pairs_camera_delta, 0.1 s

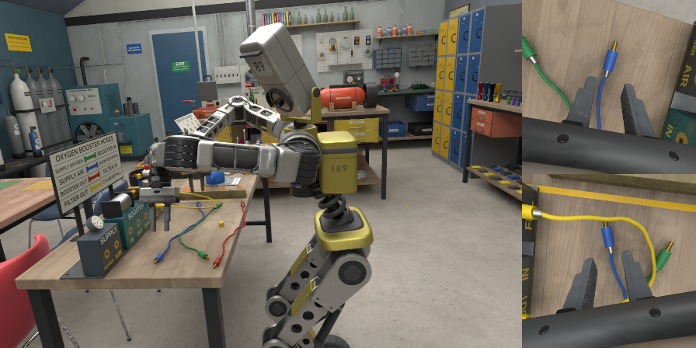R -255 57 1450, -4 80 60, 96 -14 24, 30. L -305 162 1094, 4 99 -11, -100 4 8, 30. Base. Camera 520, -7 -96 -27

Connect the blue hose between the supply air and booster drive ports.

R: position x=+0 y=+3 z=+2 rotation rx=+0.0 ry=-0.1 rz=+0.0 | L: position x=+0 y=+2 z=+0 rotation rx=+0.0 ry=+0.3 rz=+0.1 | base forward=+0 left=+0 turn_left=+0.0
